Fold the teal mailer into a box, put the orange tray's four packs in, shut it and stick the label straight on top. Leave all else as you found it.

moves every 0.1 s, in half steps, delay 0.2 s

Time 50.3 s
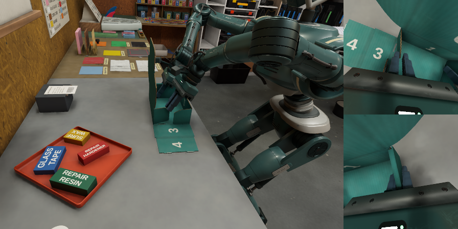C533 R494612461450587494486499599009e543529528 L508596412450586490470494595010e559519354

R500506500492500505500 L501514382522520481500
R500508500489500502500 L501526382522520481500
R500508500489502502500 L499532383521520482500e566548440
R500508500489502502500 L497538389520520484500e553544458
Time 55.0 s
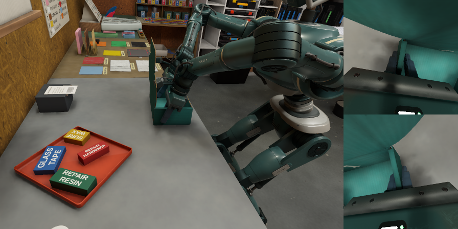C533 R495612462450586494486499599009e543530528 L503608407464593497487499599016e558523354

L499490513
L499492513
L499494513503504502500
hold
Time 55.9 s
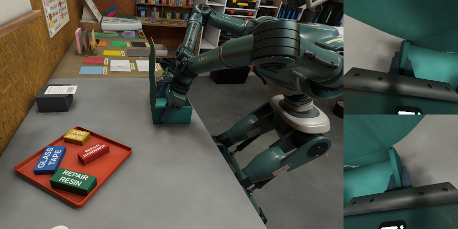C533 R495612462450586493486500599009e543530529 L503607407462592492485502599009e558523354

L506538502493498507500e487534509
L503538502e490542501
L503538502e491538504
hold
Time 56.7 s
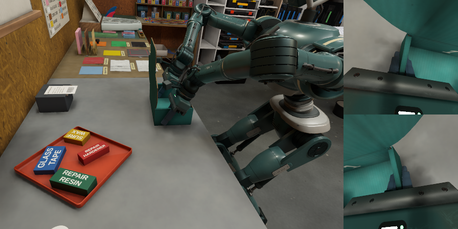C533 R495612461450586493486499599009e543530528 L503610406450586489483503598010e557529352

L502542501
L503544499491496504500
L501546498491494504500
hold
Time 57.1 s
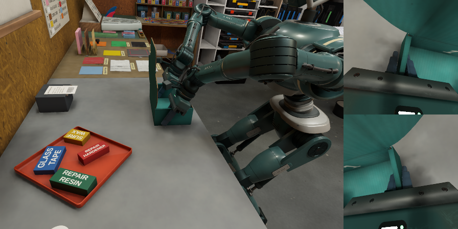C533 R495612461450586493486499599009e543530528 L503611406450586489483503598020e557529352

hold
hold
R501514498497502505531 L502536501493496507521
R503506499497500505500e502496504 L503528502495498508500
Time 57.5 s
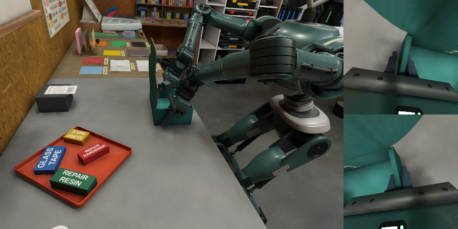C533 R495612461450586493486499599009e543530528 L504611406452587488482504598020e557529353

R506498502 L504518505496500510500
R506490502 L505510503499500509500
R506486502500498504500 L508502503499500509500
R506480502 L507494500500500507500
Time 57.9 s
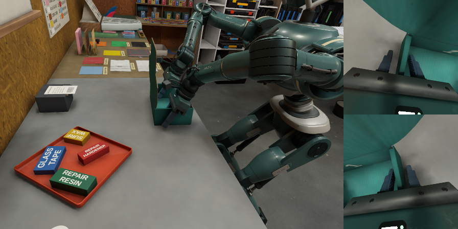C533 R496611461449586492485500599035e543529529 L504611407451587489484503599041e557529352

R510474504499500497500 L506486502500502507500
R514464504501502491500 L504478500501502506500
R525444506502502485500 L511468502502502497500e511476490
R536424511504504479500 L518456502503504488500e514466492
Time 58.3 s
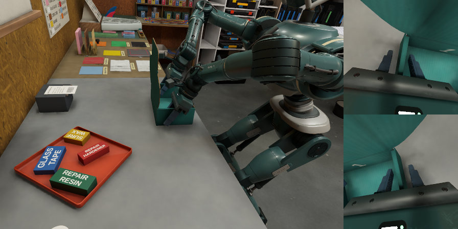C533 R497606462450586492485500599040e545526531 L505608407449585491485501599041e558528350

R546416525504504474500 L529432502502506478500e524454485
R556420535504504472500 L540412497503506469500e532450480
R559438552504506472500 L537408476504506464500
R559458564503506473500 L526416452504506464500
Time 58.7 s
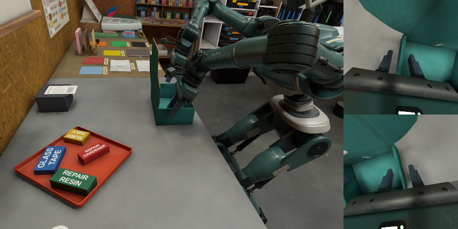C533 R506590466464593495488500599040e549517535 L511596407459591494488501599041e562521348

R547476556504504479500 L513440449504506472500
R532486539502502485500 L505464458503504481500
R516494520 L500488474
L499498490499500497500
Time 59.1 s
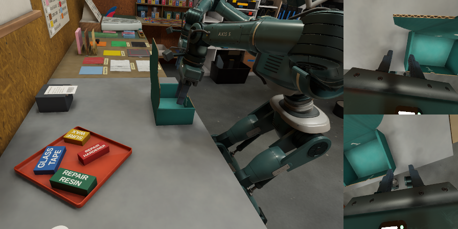C533 R517581477481598498491500600040e557514545 L516580399480598499492500600041e570515340

hold
hold
hold
B499502496
B497507488
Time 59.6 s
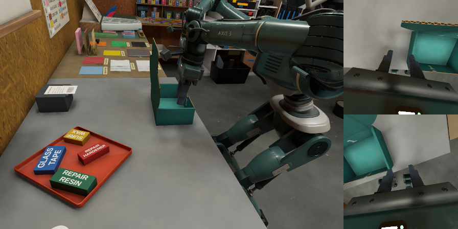C533 R519580478483599498492501600040e558514548 L516579396483598499492500600041e571516339

B496513478
B494518469
B493522461
B491526454
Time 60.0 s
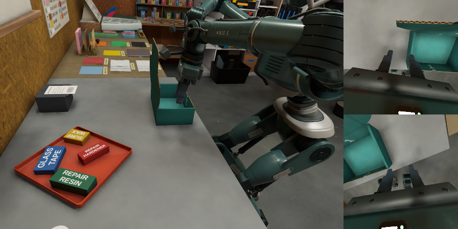C533 R522581480483599499496501600040e563514547 L515579398483598499497500600041e569516338

B490529449
B490532444
B489535439
B489537436
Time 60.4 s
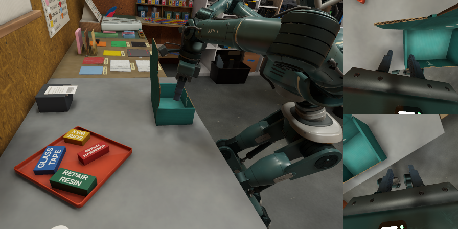C533 R532581484483599501511501599040e581514545 L514579404483598502511500599041e559516337

B488538435
B488537434
B489537434
L500500500 B489536437
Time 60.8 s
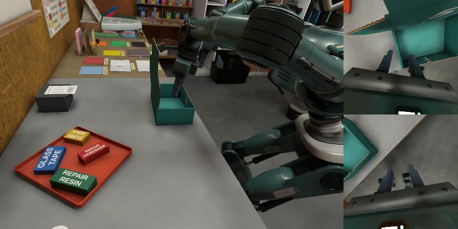C533 R547581487483599505529501596040e606514537 L514579412483598505530500595041e545516337

B489534441
B490531445
B491528451
B492524458
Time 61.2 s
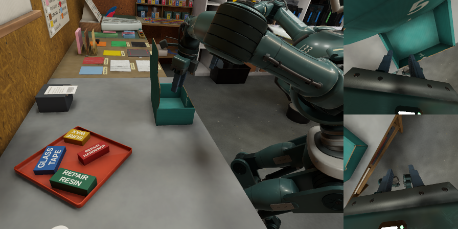C533 R562581487484598508547501588040e630514525 L515579419485598508548500588041e532516340

B494520465
B495515473
B496510482
B498505491
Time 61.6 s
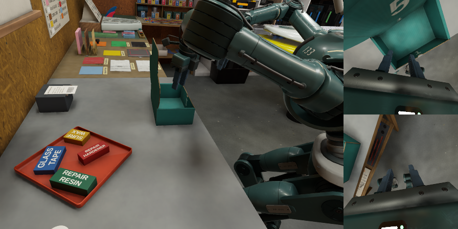C533 R571581485486598509557501582040e644514514 L516579424486598510558500581041e522516344

hold
hold
hold
hold
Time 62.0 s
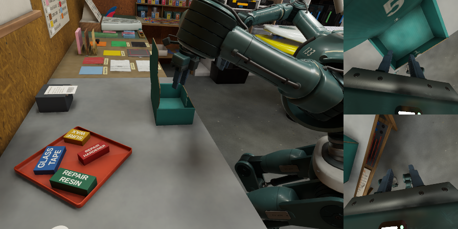C533 R572581485486599510559501581040e648514511 L516579425486598510560500580041e520516345

L505502477500498500500
L510506452500496500500
L517510418500492500500
L521512392500490500500
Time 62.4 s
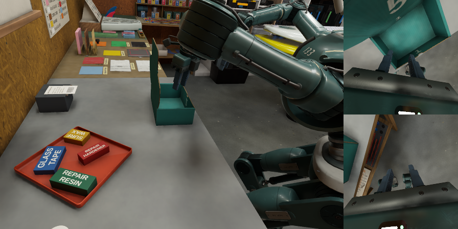C533 R572581485486599510559501581040e648514511 L517580422486598510559500581041e520516344

L525514376500490500500
L524514373500488500500e537536374
L510514373497488501500
L489510377497488501500
